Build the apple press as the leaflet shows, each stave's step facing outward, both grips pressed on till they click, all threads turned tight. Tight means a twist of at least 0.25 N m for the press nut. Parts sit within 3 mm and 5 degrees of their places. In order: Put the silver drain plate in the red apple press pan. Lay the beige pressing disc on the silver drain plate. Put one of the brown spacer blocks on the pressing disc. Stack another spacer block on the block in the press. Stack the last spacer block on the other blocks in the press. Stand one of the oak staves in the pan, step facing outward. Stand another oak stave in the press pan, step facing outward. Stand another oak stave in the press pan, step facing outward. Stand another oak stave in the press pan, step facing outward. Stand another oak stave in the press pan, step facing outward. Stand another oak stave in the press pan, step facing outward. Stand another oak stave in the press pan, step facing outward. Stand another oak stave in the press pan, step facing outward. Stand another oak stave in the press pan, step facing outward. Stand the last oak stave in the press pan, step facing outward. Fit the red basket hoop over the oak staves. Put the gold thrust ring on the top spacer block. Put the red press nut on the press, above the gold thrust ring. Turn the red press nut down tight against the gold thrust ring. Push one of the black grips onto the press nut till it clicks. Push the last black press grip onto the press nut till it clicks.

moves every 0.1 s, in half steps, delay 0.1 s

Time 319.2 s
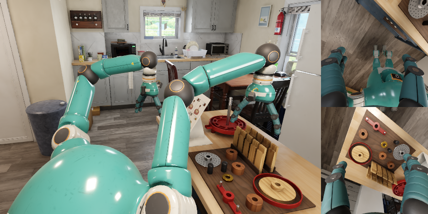C521 R587577415501600500424501565126t500425646i512574647m488574647e519547403 L493590462500600500575500434126t500575645i512426647m488426647e423550481

hold
R500494500e502504506 L500494500e504504505
R499480498e506506513 L499482498e511508513
R497464497502500499500e509496514 L499466498502500499500e516502516
R497450497e509484508 L499452498e517490514
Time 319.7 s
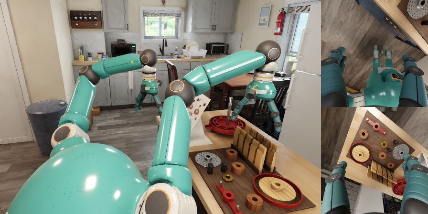C521 R587574415501600500424501565126t500425646i512574647m488574647e520548404 L493587462501600500575500434126t500575645i512426647m488426647e424551483

R497440497e510466497 L497442497e517480507
R499440498499500498500e505454488 L497442497502500499500e513474502
R499450498501500497500e500454487 L499452498e508470498
R499458498e499458490 L499460498e503470495
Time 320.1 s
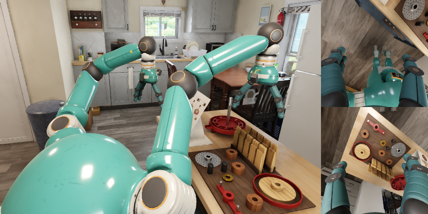C521 R586561414502600501424501565126t500425646i512574647m488574647e521541404 L492574461502600502575500434126t500575645i512426647m488426647e427547484

R499460498e500458487 L499458498e502468493
R500462500e500460487 L500462500e499468492
R500466500e503462484 L500466500e499470492
R501468502e503462482 L501468502e499474490
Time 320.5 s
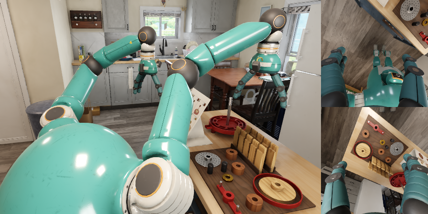C521 R586552414502600501424501565126t500425646i512574647m488574647e521532401 L492565461502600502575500434126t500575645i512426647m488426647e428540483

R503482503499500503500e507474483 L501480504499500503500e503486491
R506496506e508480485 L504494505497500503500e504494492
R506508506499500503500 L506506506e506506498
R504514505
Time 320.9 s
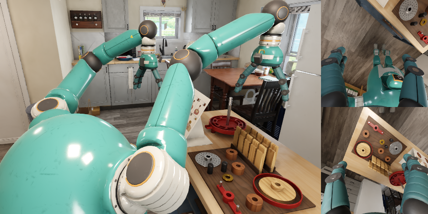C521 R587549415501600501424500565126t500425646i512574647m488574647e522525397 L492561462500600500575500434126t500575645i512426647m488426647e428536480

hold
hold
hold
R491502480t500507500i500493500m500493500e479492500 L484500501500494500500e477490499
